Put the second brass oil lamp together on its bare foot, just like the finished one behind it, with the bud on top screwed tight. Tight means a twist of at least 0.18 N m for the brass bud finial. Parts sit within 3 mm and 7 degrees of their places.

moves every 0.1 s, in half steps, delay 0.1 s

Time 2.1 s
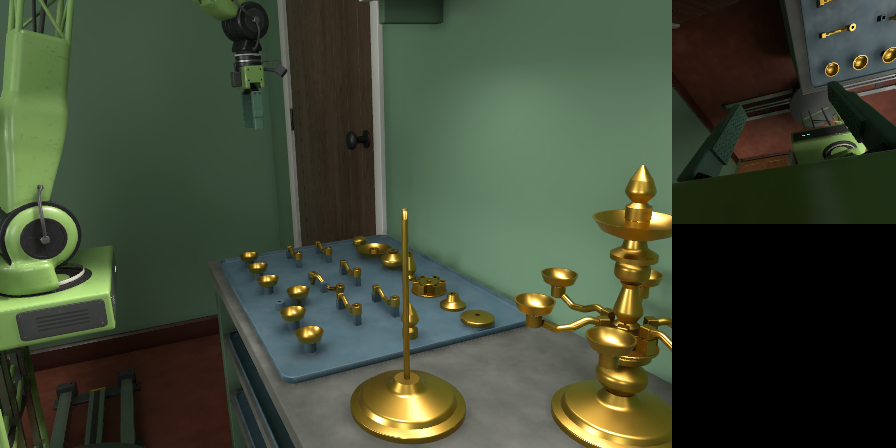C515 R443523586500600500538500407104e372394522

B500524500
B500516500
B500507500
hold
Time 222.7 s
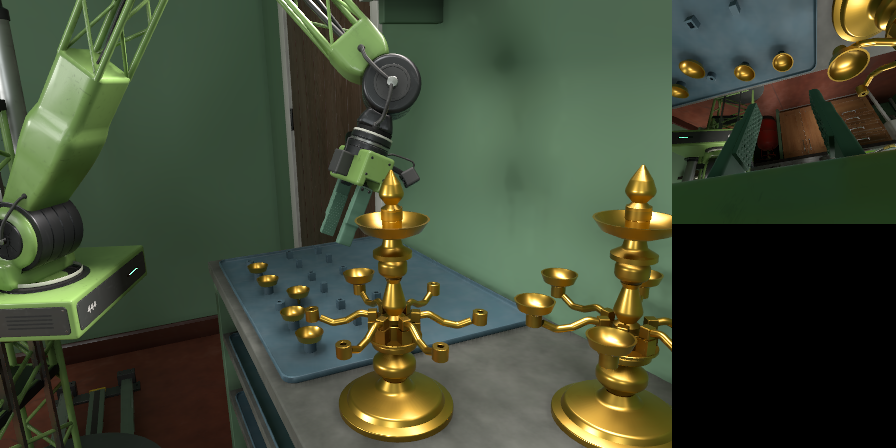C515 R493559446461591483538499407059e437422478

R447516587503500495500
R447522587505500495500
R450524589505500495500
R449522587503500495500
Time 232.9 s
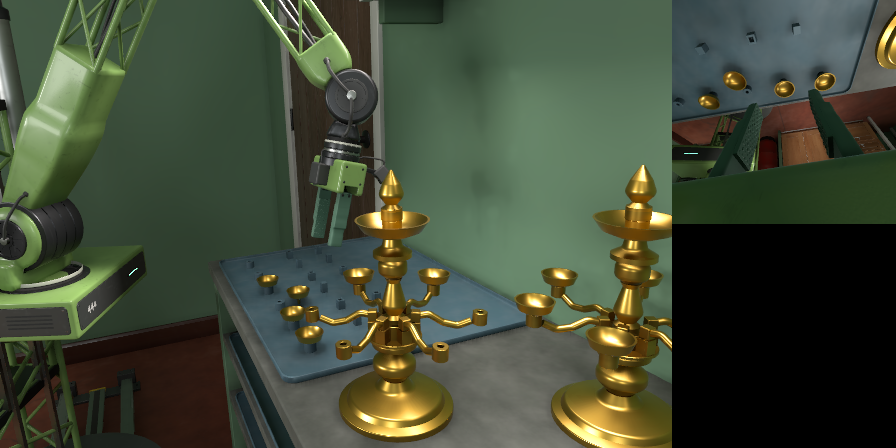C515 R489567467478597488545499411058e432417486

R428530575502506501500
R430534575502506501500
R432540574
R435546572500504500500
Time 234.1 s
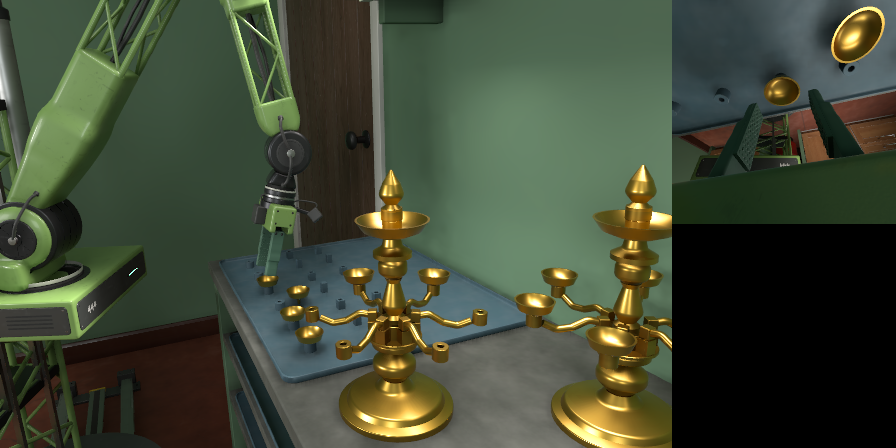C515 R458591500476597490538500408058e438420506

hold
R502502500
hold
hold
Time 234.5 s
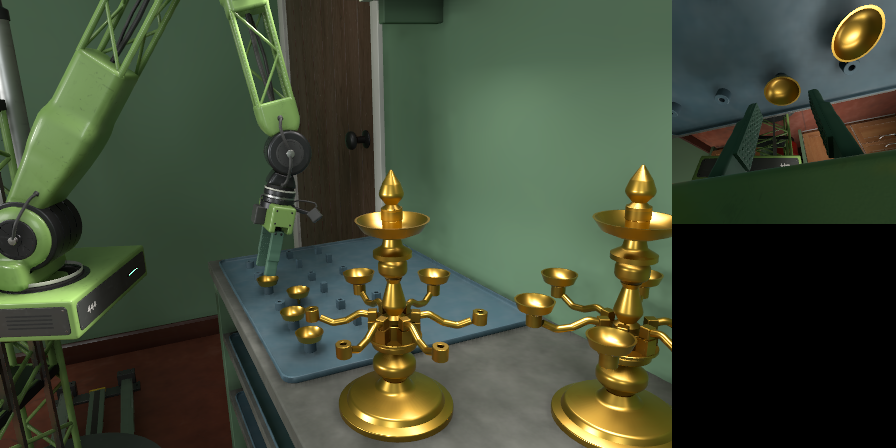C515 R457591500476597490538500407058e438420506

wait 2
R500512500
R500522500
R502528500
R500526500
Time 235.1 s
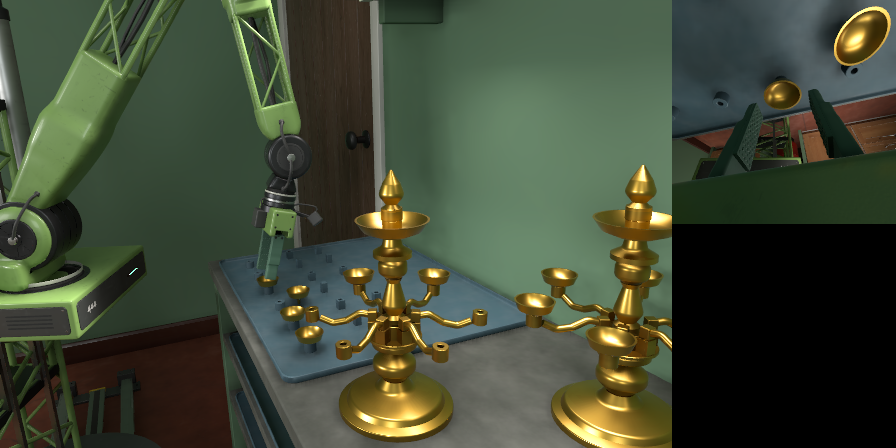C515 R457593500476597490538500407058e441422506

R500522500
R500514500
hold
hold
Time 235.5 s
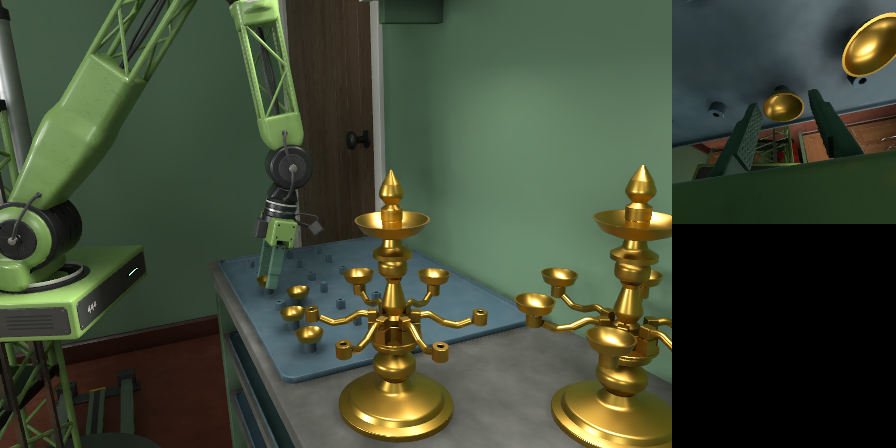C515 R458598500476597490538500407058e445425506

R498500500500500500474
hold
R500500500
hold
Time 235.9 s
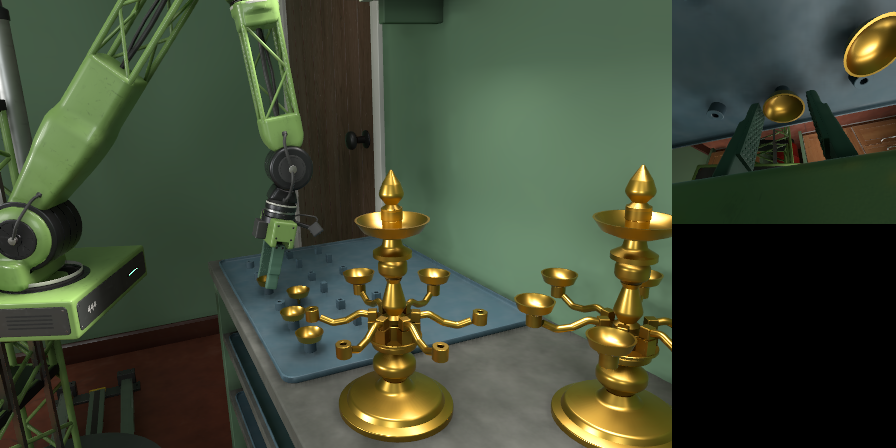C515 R457599500476597490538500407047e445425506

hold
hold
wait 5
R500498500
hold
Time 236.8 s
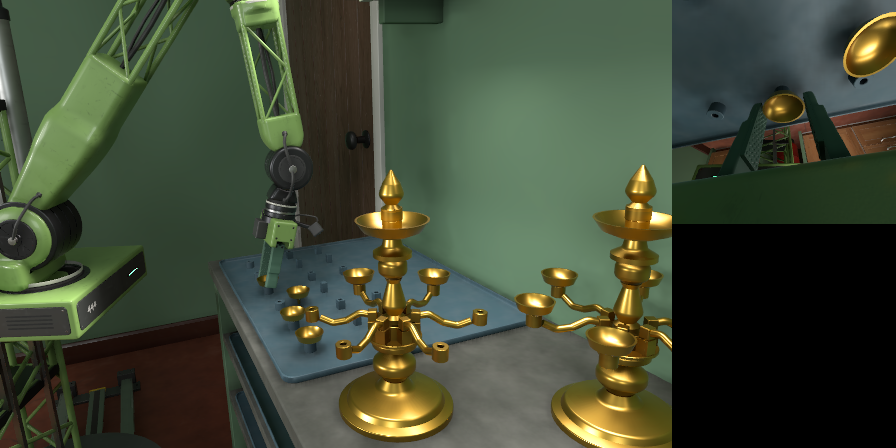C515 R457599500476597490538500407045e445425506

hold
hold
R498488500
R500472500
R507450496
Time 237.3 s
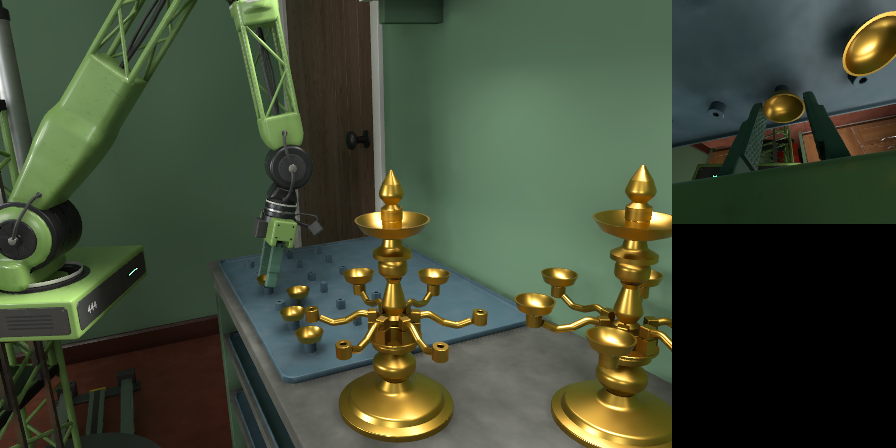C515 R457598500476597490538500407045e444424506

R519436493
R544442485500498500500
R572456474
R589466462
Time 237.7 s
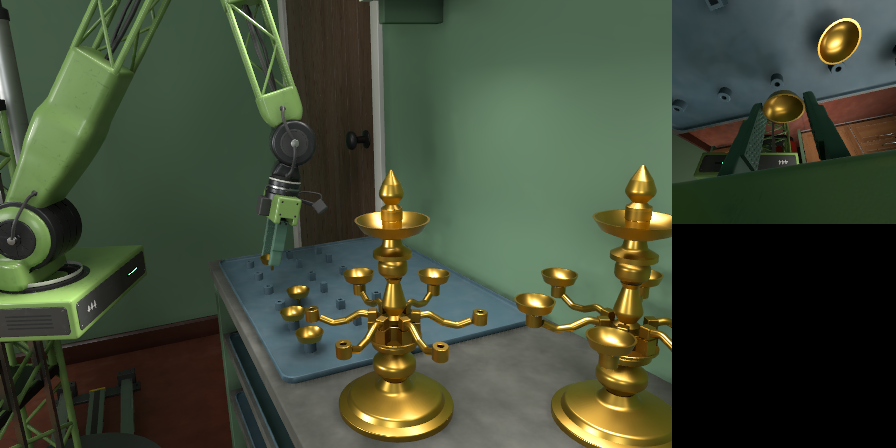C515 R462585499477597490538500408045e434417504

R589468453500498500500
R590472447
R588474441
R585476436500496498500
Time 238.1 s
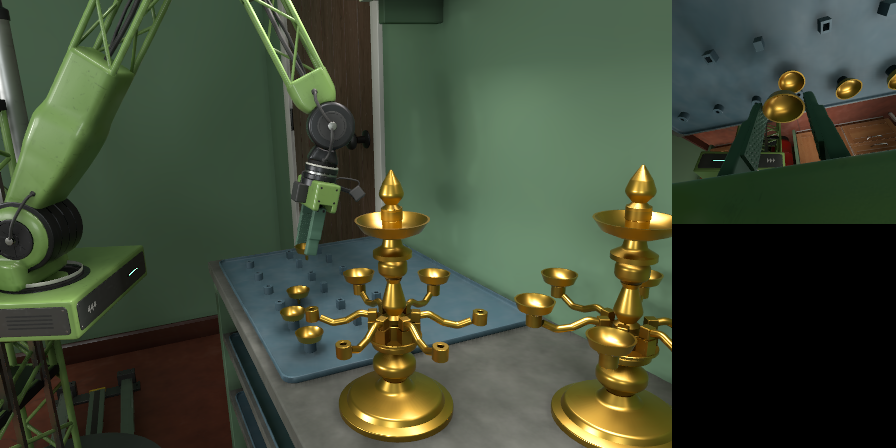C515 R482578489476597490539501408045e436419498

R582480432
R581480428498498500500
R579482427498498500500
R579482427
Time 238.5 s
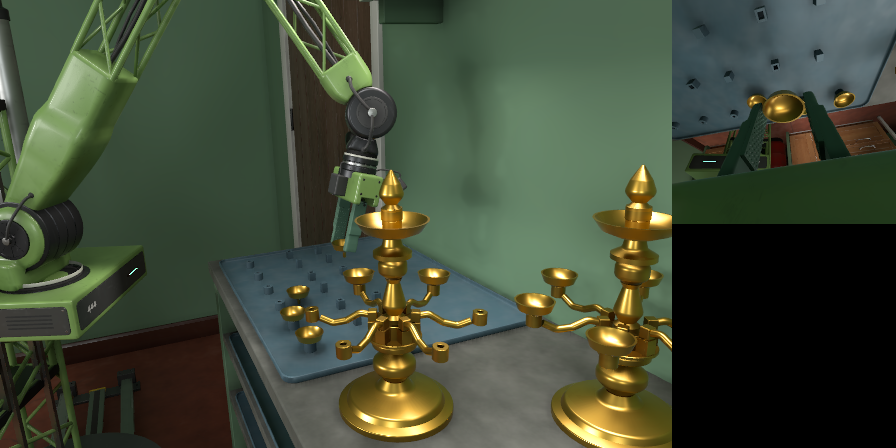C515 R500573474476597490541501409045e442423490

R579480427500498498500
R579482427500496498500
R576484426
R576484424498498500500
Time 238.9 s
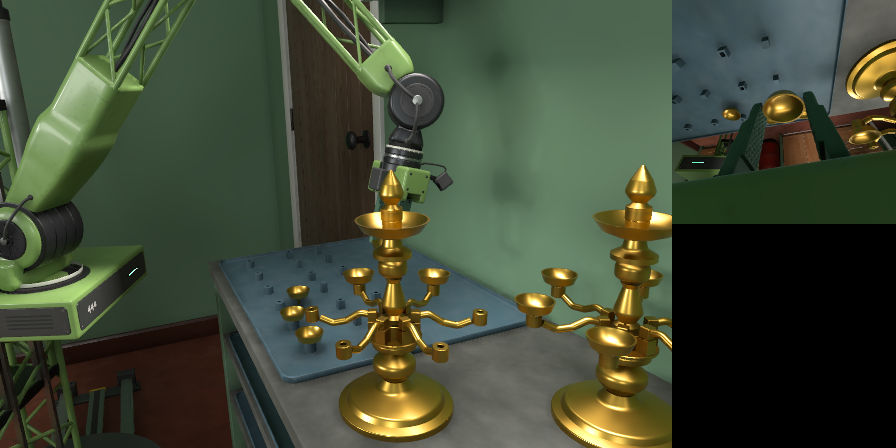C515 R517569458476597489543501410045e449429481

R575486422498498500500
R571488419
R566490416500498498500
R559494413
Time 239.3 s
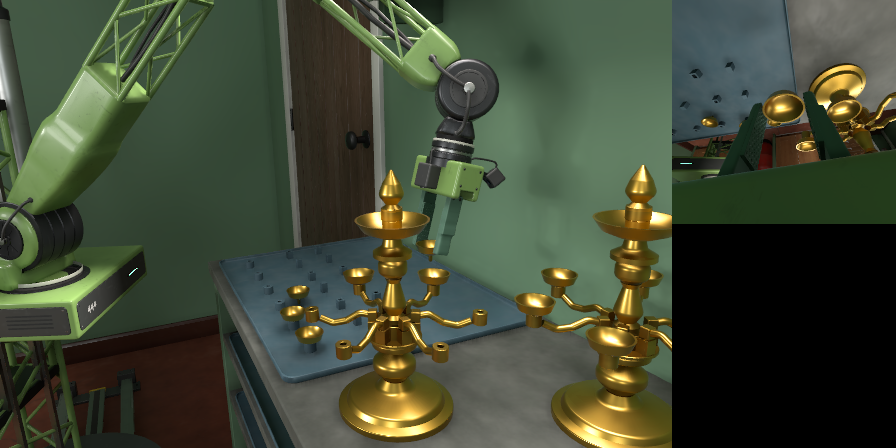C515 R533565440476596489544500410045e457438472

R551498413500498498500
R541500422498496500500
R530502437
R519502458
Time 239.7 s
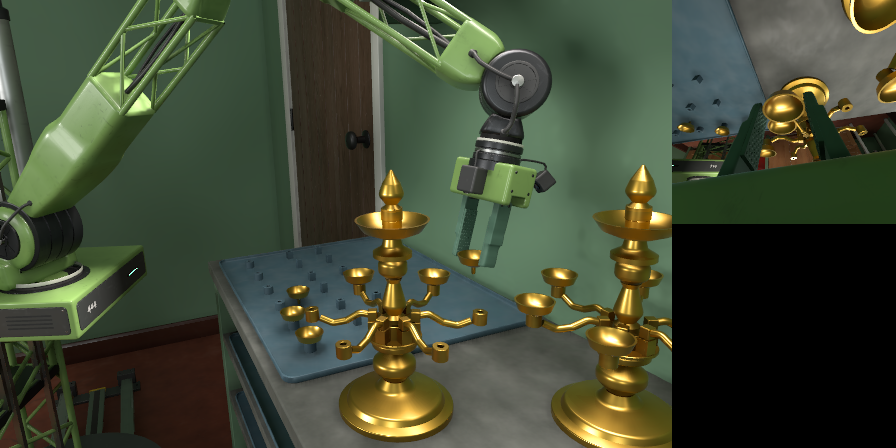C515 R544564424477597489545500411045e463448462

R510500473500500498500
R505500488
hold
hold
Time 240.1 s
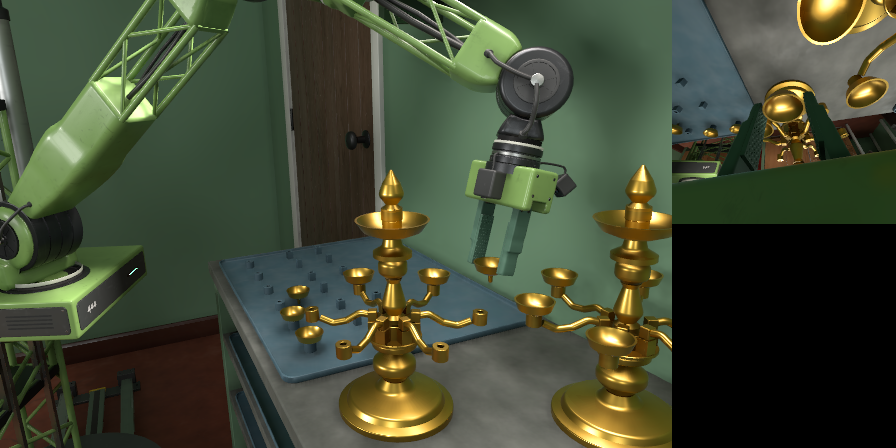C515 R548565415477597488546500411045e465451458

hold
B500500498
B500500489
B500500475
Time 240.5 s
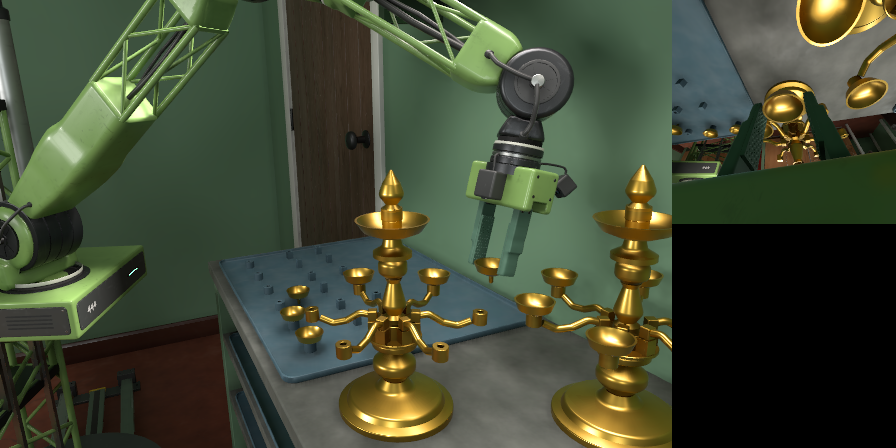C515 R548565415477597488546500411045e465451458

B500500467
B500500471
R500500500
hold
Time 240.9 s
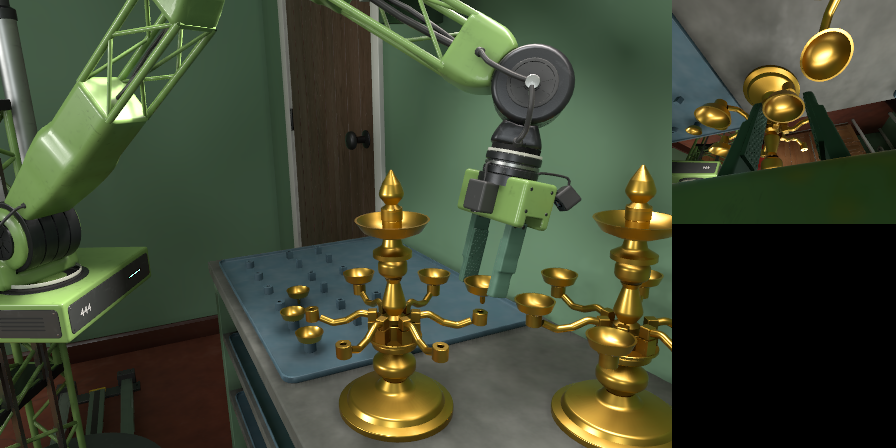C515 R539565397476597490538500408045e461451447

hold
hold
hold
R500504500
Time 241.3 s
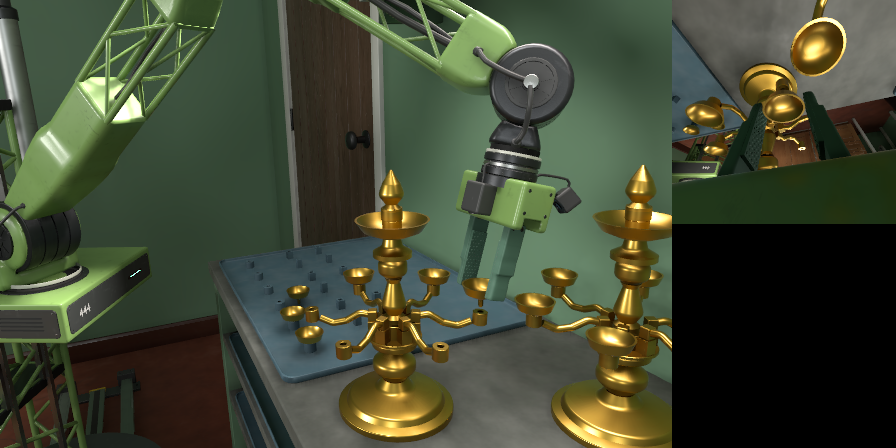C515 R539565397476597490538500408045e461451447

R500510498
R500516498
R500518500
R500516500
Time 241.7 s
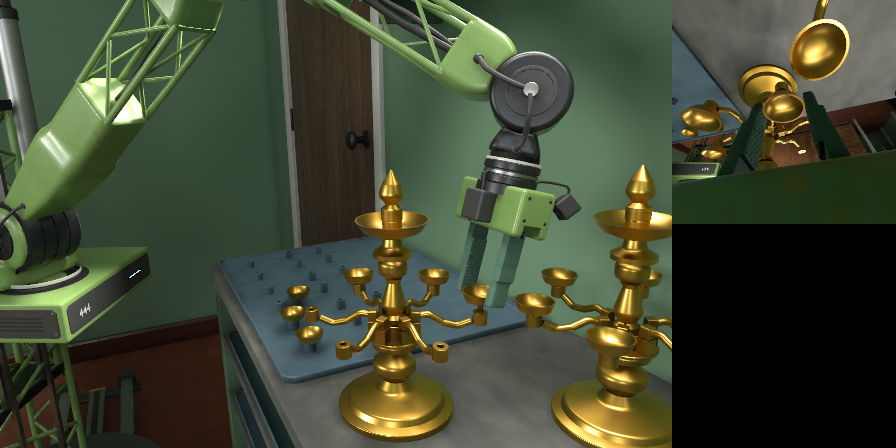C515 R539567396476597490538500407045e462452446

R500514500
hold
hold
hold
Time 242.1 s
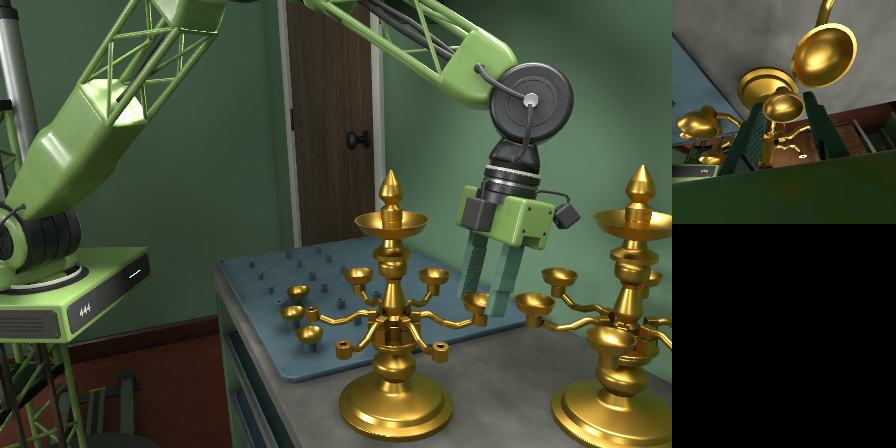C515 R539570396476597490538500407045e462453446

hold
R500502500500500500516
hold
hold
hold
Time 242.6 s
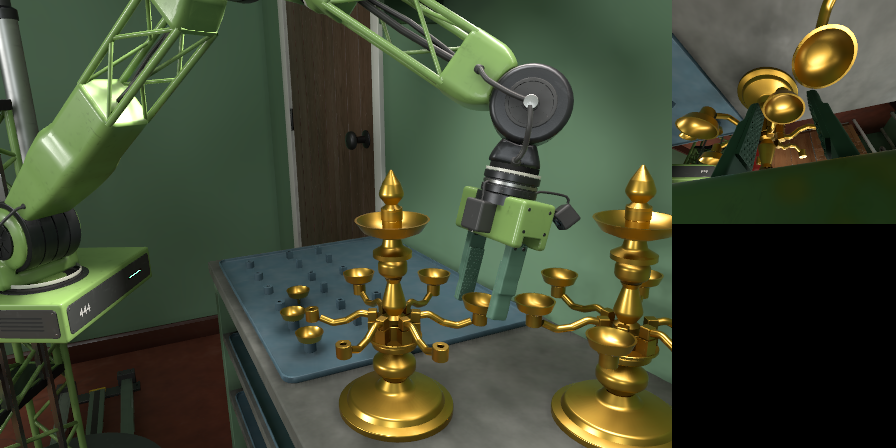C515 R539570396476597490538500407060e462453446

hold
hold
R502492501
R505480503
R505470505500500500496
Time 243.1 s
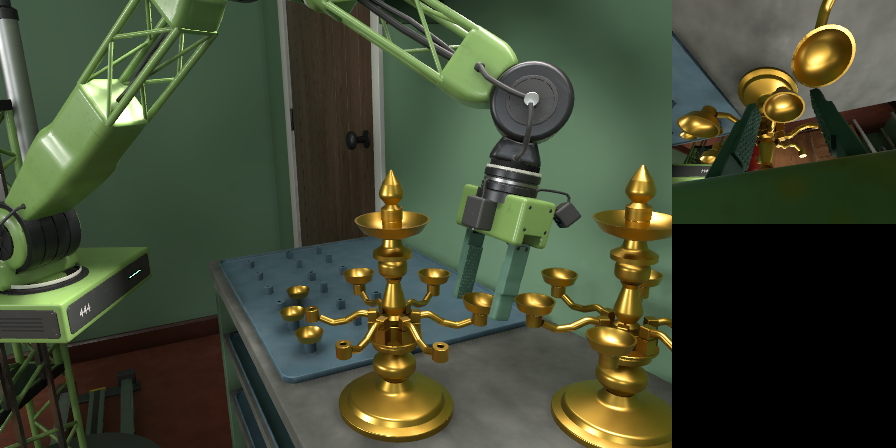C515 R539569397476597490538500407062e462453446

R504464509
R491458523501498498500
R473454542501496496500
R455454559501494496500
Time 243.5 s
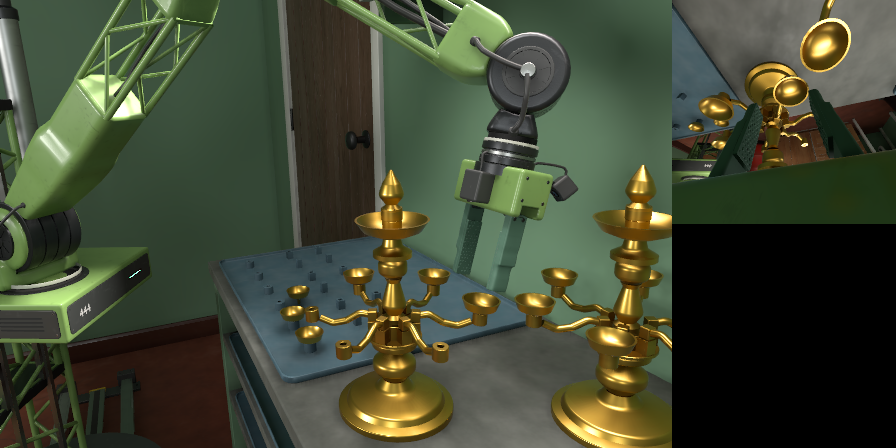C515 R539560400477597490539500408058e460449448

R446464573503494495500
R440476581505494495500
R438488583504494493500
R438504583504494493500
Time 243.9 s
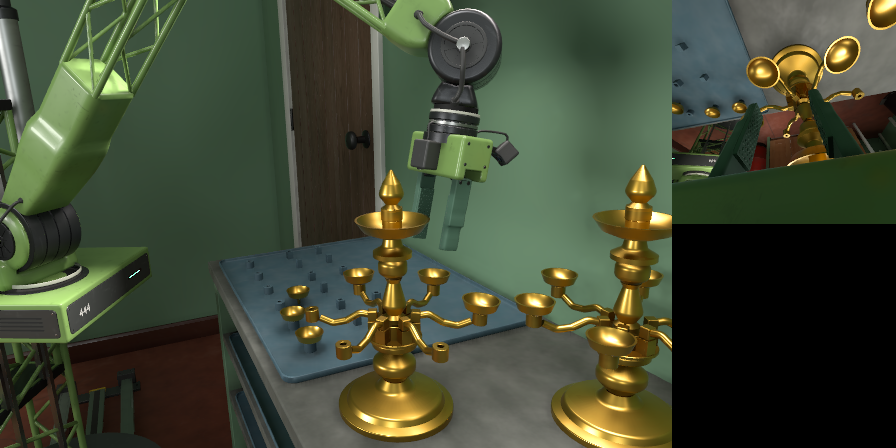C515 R526554417482598491543500410058e448434458

R437512586505492495500
R439518585503492495500
R438522583503494495500
R438524583505494495500
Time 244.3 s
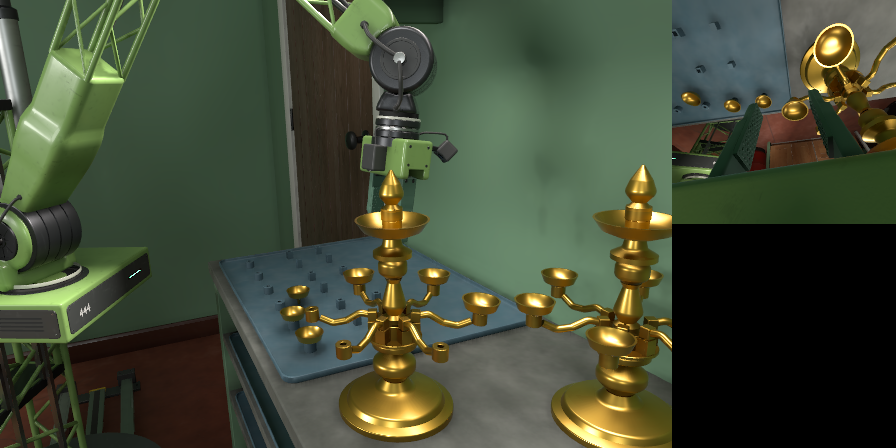C515 R513557435488599492548499412058e437423469

R438524581505492495500
R438524583505492495500
R440528583505494495500
R440534581505494495500
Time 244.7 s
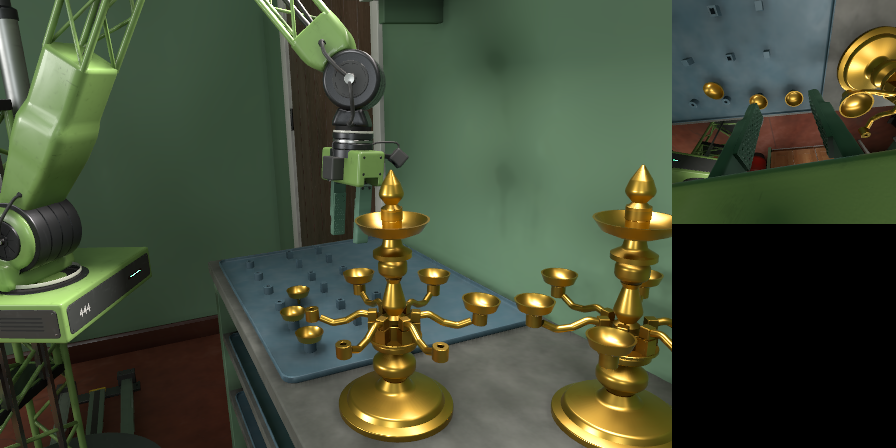C515 R499562454492600494553499415058e428416477

R441538578505494495500
R442546576505494495500
R446556573505494497500
R451562568505494497500
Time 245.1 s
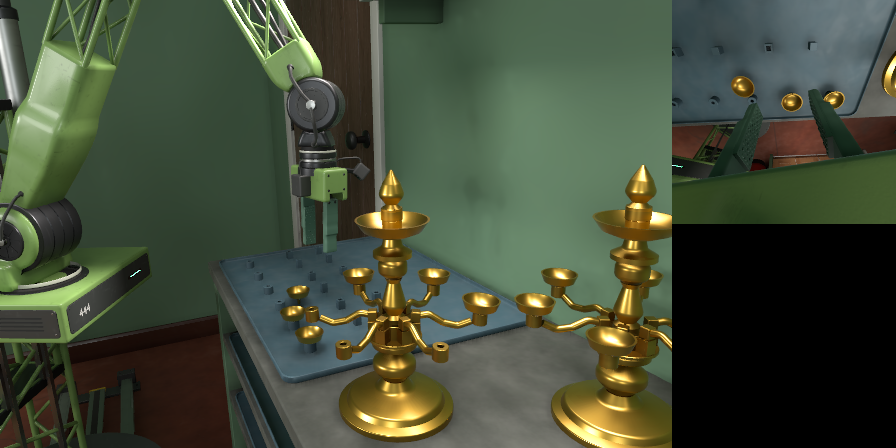C515 R486572471497600497557499418058e425413485

R455568560505494497500
R463566550503496497500
R472558538501496498500
R481544525
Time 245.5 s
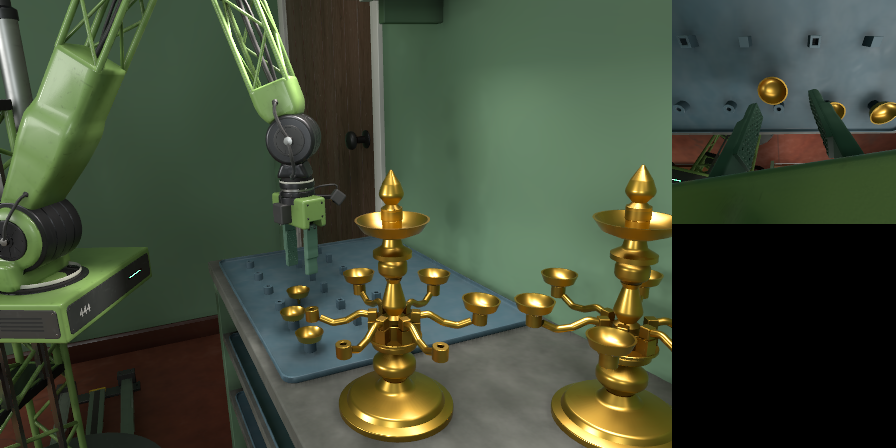C515 R478586483499600499560500420058e431416489

R491532513502500500500
R495518503502500500500
hold
hold
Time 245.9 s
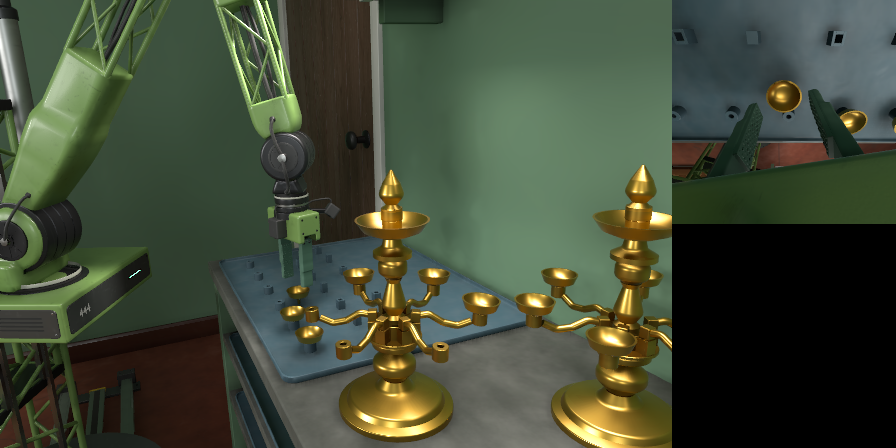C515 R475592485500600500560500420058e437420490

hold
R502510500
R500522500
R500530500
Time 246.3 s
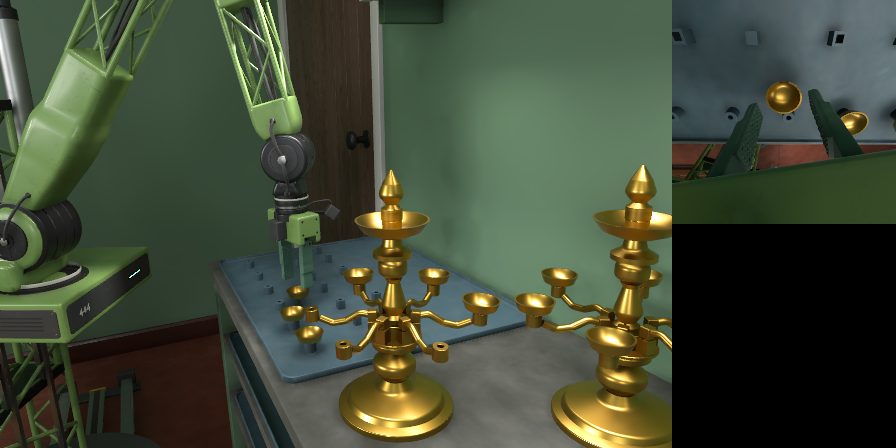C515 R476594485500600500561500420058e438420490

R500528500
R500522500
R500512500
hold
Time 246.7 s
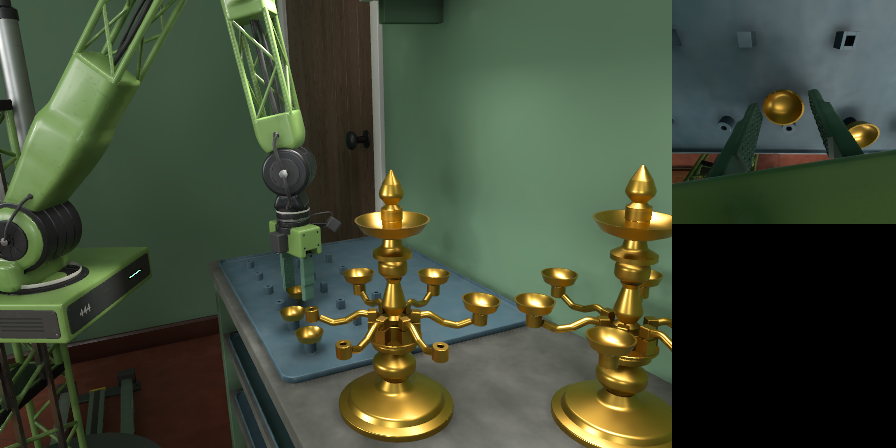C515 R476599485500600500561500420058e444425489

R500502500
R500500500500500500474
R500500500
hold
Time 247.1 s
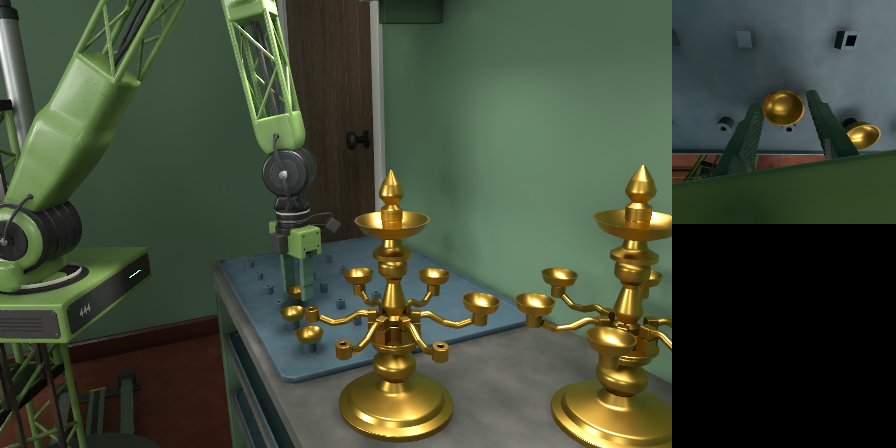C515 R476599485500600500561500420048e444425489

hold
hold
hold
R500488500
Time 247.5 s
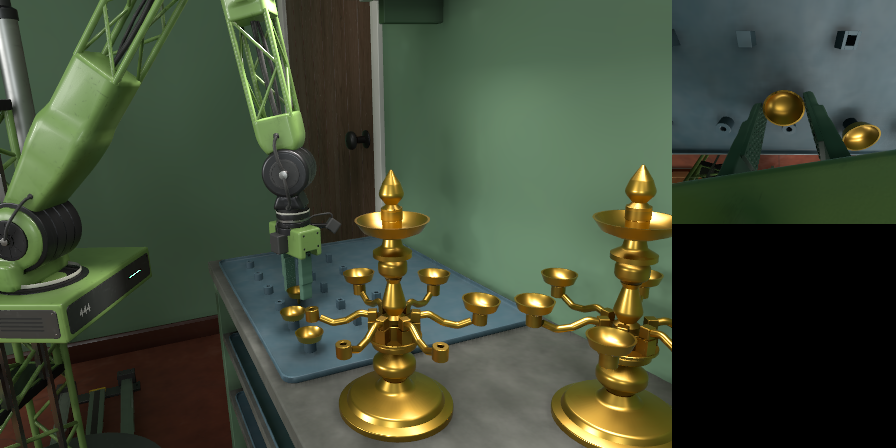C515 R476599485500600500561500420045e444425489

R500474500
R500456500
R503446497
R507452486500502500500
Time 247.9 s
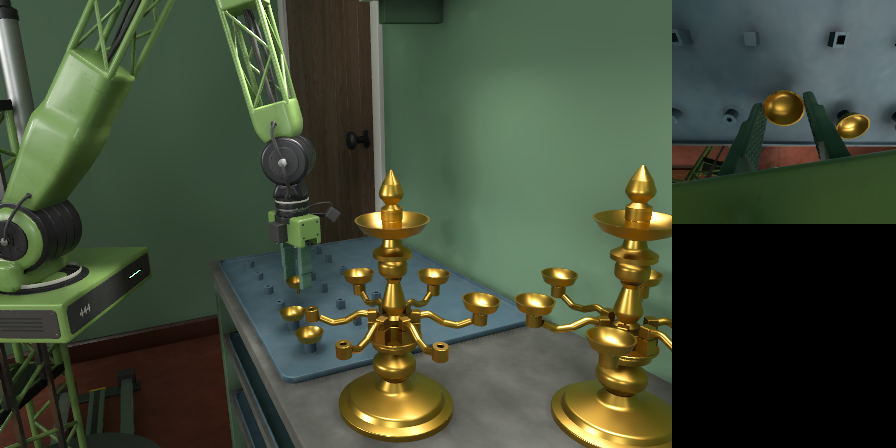C515 R476593485500600500561500420045e439421490

R513464470500504500500
R524466449500508500500
R532460430500510500500
R536460421500512500500
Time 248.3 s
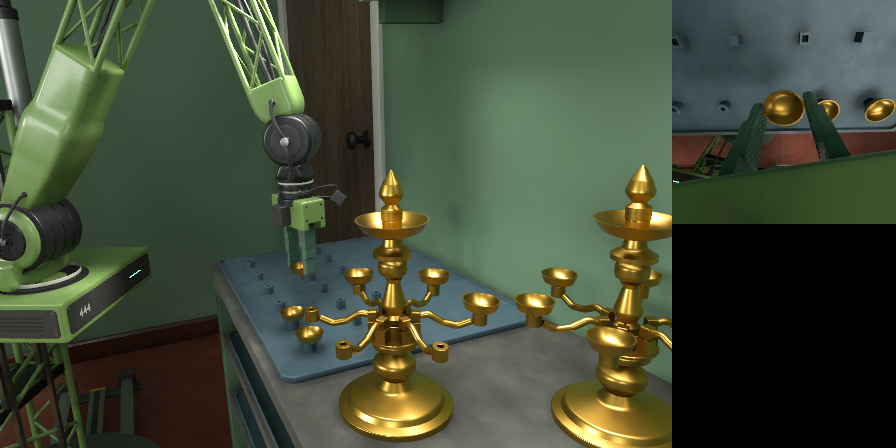C515 R480583477500600500557500418045e431416487

R537462423498512500500
R531466433498510499500
R524472447498508499500
R516480465
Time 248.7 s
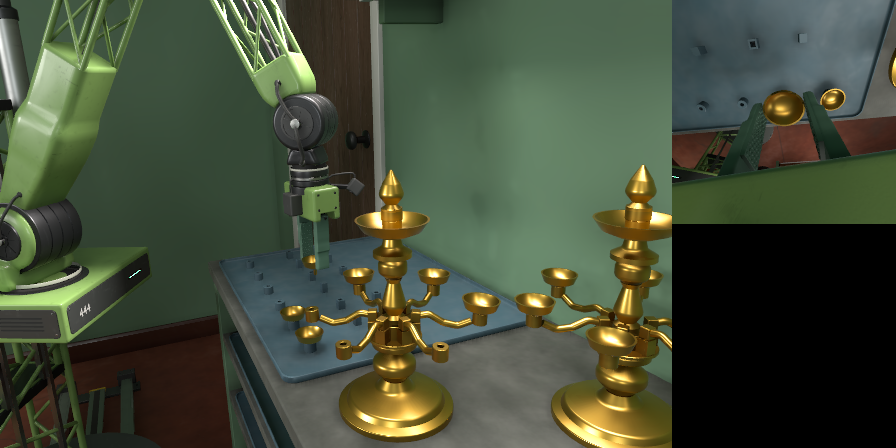C515 R487576461500600500550500414045e427415479

R509490479500502500500
R506496490500502500500
hold
hold
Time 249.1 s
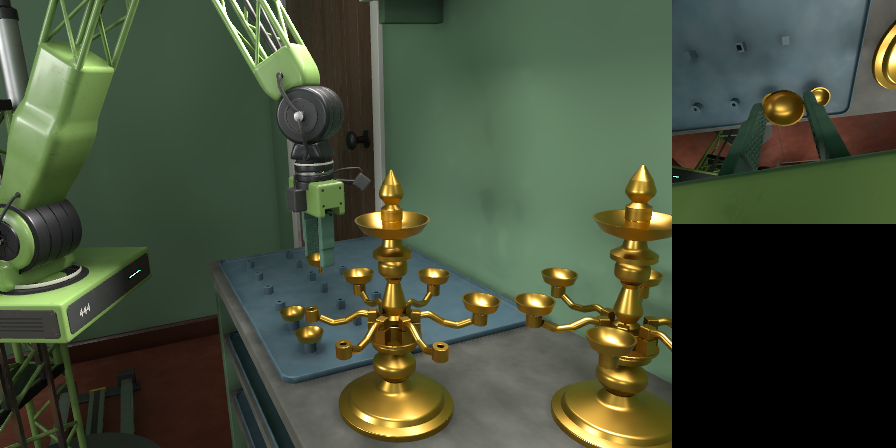C515 R489573457500600500548499413045e426415476

hold
B500500499
B500500489
B500500472
B500500457
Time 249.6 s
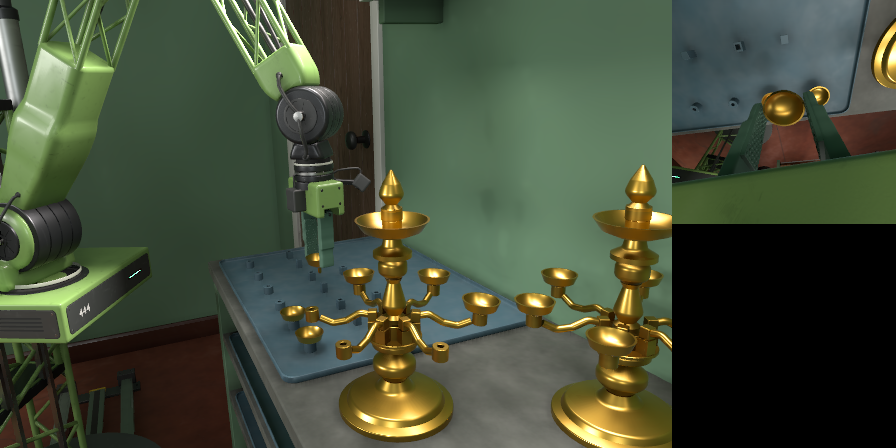C515 R488574455500600499547499412045e426415475

B500500453
B500500461
B500500478
hold
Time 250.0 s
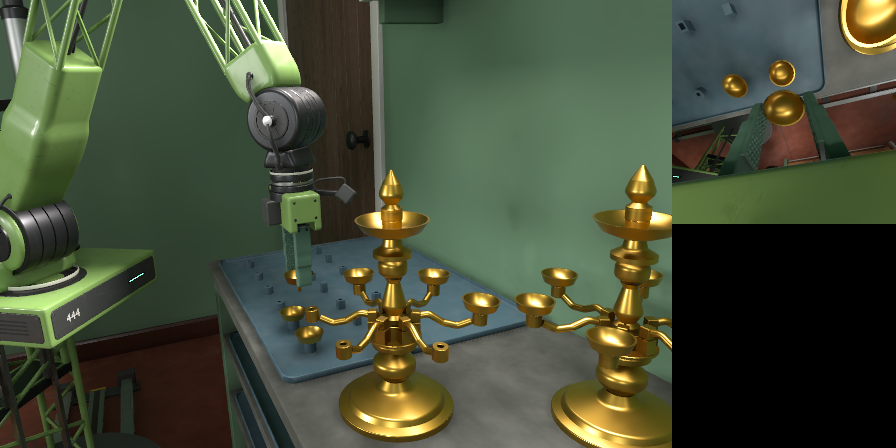C515 R481574435500600500536500407045e421415463

hold
hold
hold
R502496491
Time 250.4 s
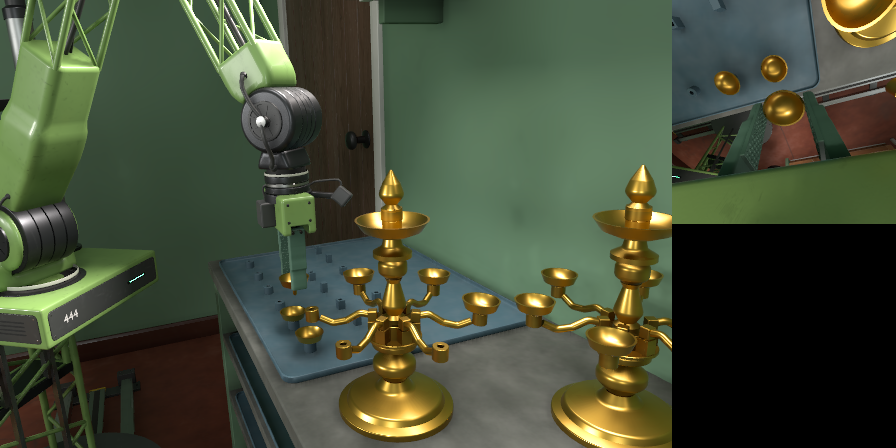C515 R480574434500600499535499406045e421415462

R505490480500502500500
R511480460500506500500
R517472444500508500500
R522466429500510500500
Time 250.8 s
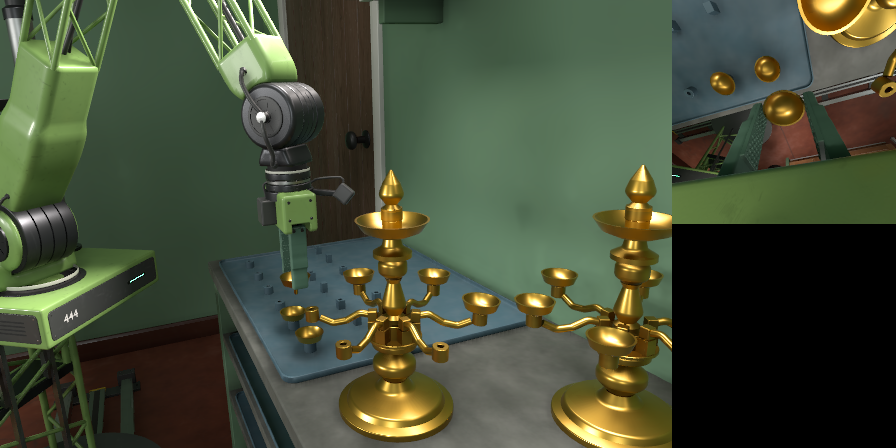C515 R481571429500600499533499406045e420415460

R524462422498512500500
R521462427498510499500
R519468436498508499500
R514476449500506500500
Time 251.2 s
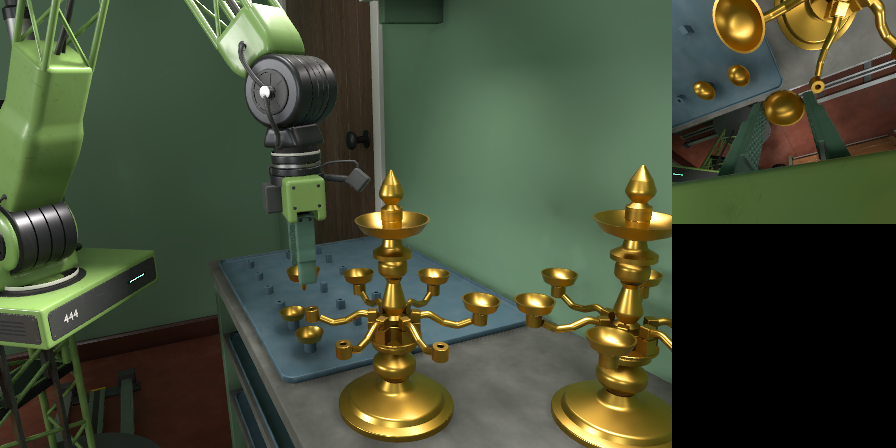C515 R486563413500600499526499403045e418415454

R511486462500506500500
R507506478
R505524488
R503528495
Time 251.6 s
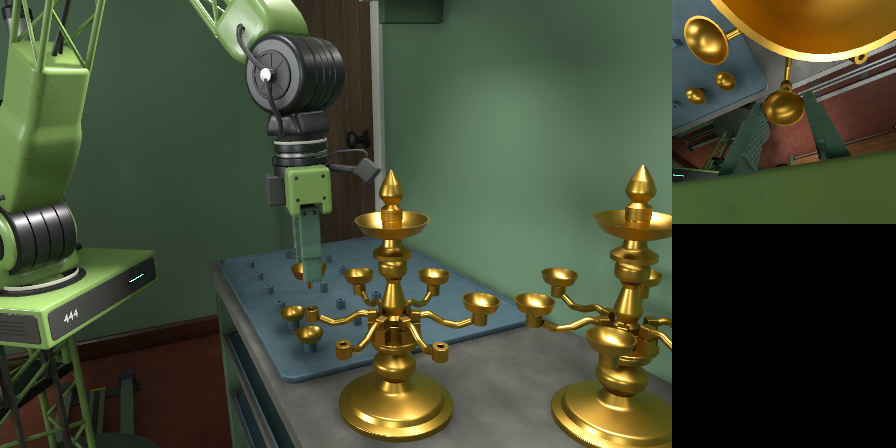C515 R488560405500600499521499402045e418417450

R500518498
R500508500
R500504500
hold
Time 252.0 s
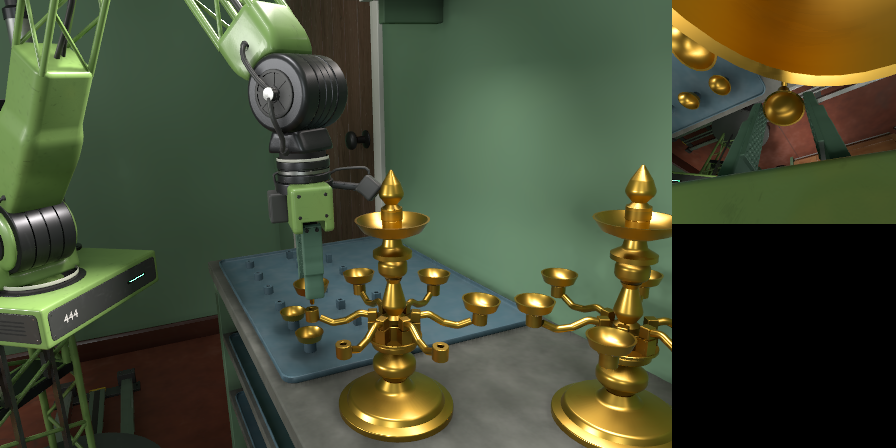C515 R488565404500600499522499402045e421419448

hold
R498504500
R496508501
R498514500
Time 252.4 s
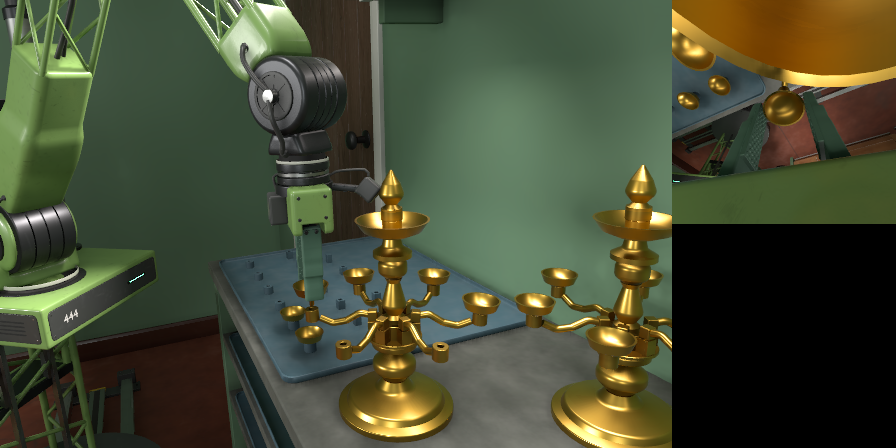C515 R488566404500600499522499402045e421419448

R500518500
R500518500
R500514500
hold
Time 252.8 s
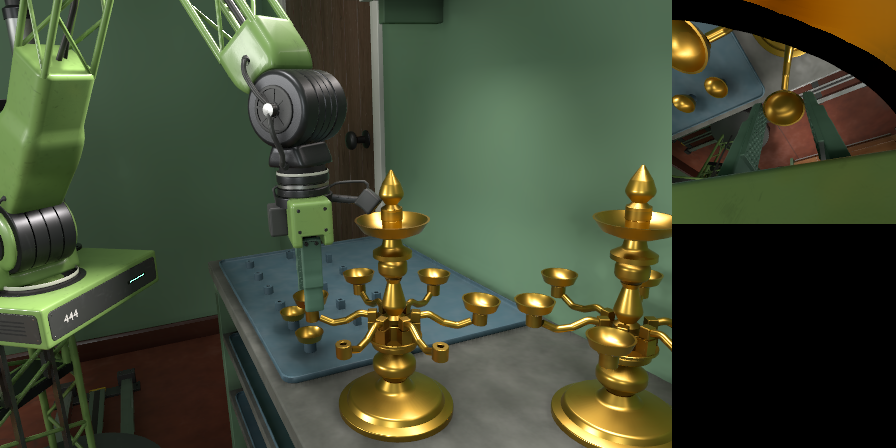C515 R488569404501600499522499402045e422420447

hold
hold
hold
R500502500500500500515
hold
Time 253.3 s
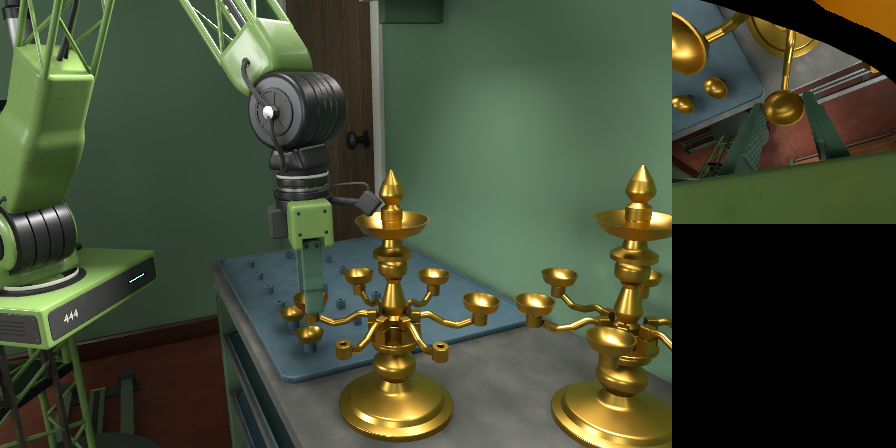C515 R488570404501600499522499402045e423420447

hold
hold
R500492500
R500480500
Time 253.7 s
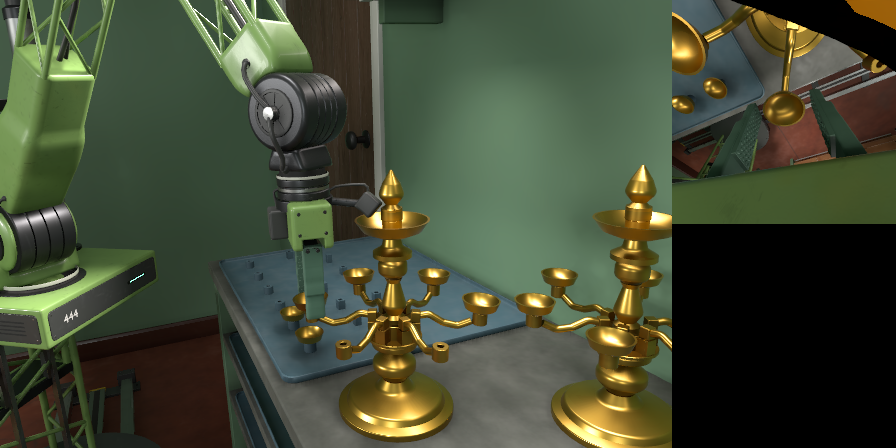C515 R488570404501600499522499402060e423421447

R497466505500500500497
R497458511500498500500
R494462532500492500500
R487472563500486500500
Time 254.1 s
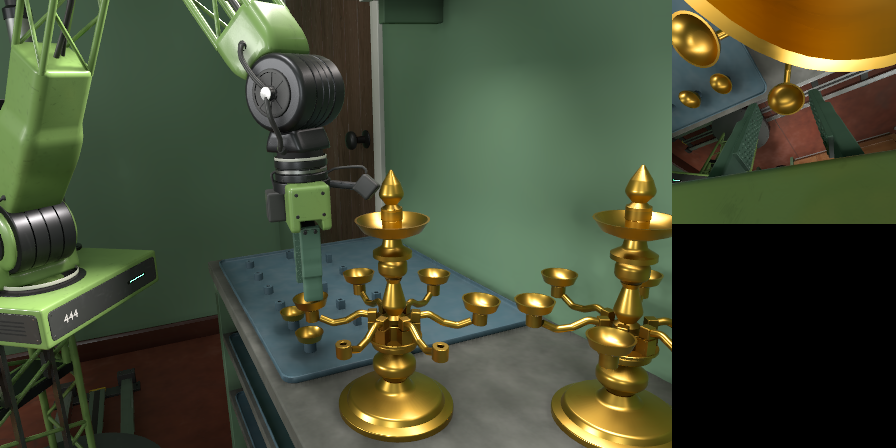C515 R488563405501600499522499402057e419417450

R480492587500480502500
R476516596500478502500
R477536598502478500500
R479542598502478500500
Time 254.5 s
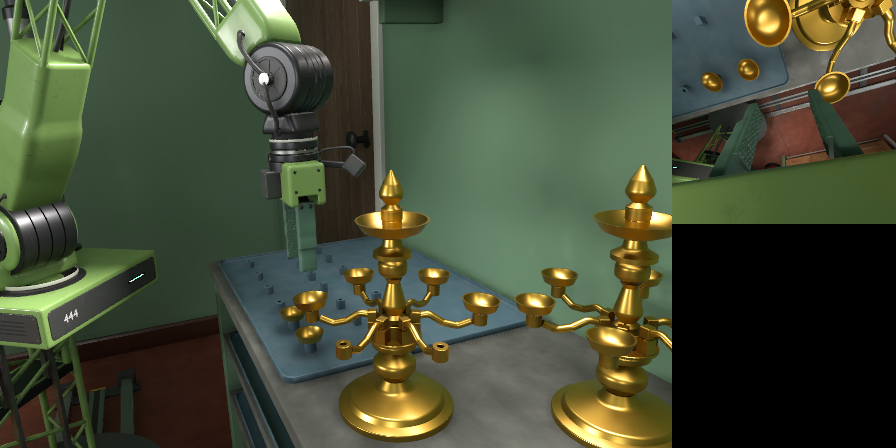C515 R484562422500600499535499406057e416413460

R478546596502478501500
R480554594502478501500
R480560587500480500500
R482568579500484500500
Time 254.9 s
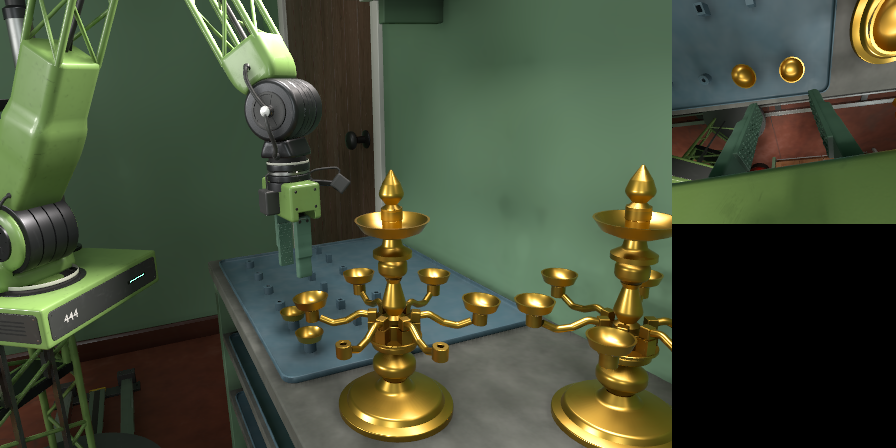C515 R479572443500600500550500414057e420413468

R485570563502486501500
R488564544502490501500
R492548527500494500500
R497534513
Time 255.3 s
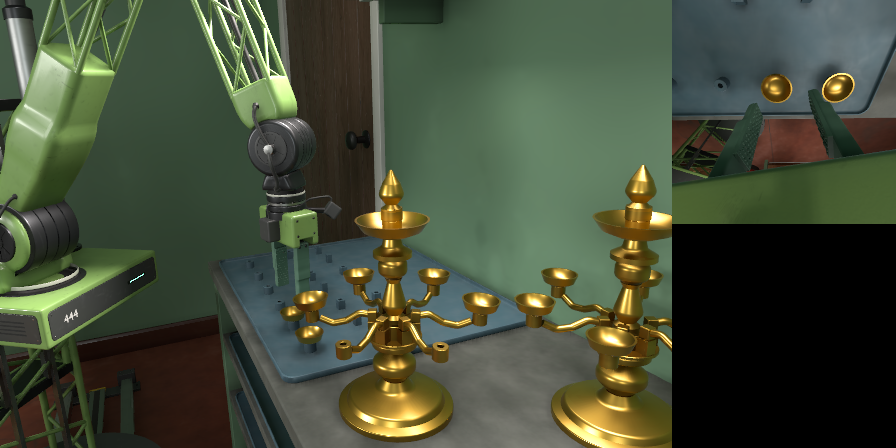C515 R476587457500600500559500420057e431418472

R499518504
R500508500502500500500
hold
hold
